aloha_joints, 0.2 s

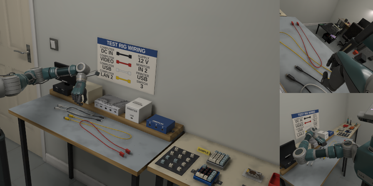R joints 76 36 86 103 61 96 -89, -1 -556 100, -13 -11 -99, -61 79 -1, 9, tips 17 30 107, 18 64 108, 6 44 74, -10 40 66, -22 39 59. Torso joints 597. Base. Camera -1526 166 903, 74 -55 -39, -58 -81 5
[1.334, 0.630, 1.498, 1.806, 1.066, 1.678, -1.560, 0.10, 0.017, 0.030, 0.107, 0.018, 0.064, 0.108, 0.006, 0.044, 0.074, -0.010, 0.040, 0.066, -0.022, 0.039, 0.059, 0.597, 0.000, 0.000, 0.000]

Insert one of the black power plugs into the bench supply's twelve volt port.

[1.326, 0.765, 1.589, 1.694, 1.078, 1.678, -1.526, 0.10, 0.017, 0.030, 0.106, 0.017, 0.064, 0.108, 0.006, 0.044, 0.075, -0.010, 0.040, 0.066, -0.021, 0.039, 0.060, 0.596, 0.000, 0.000, 0.000]
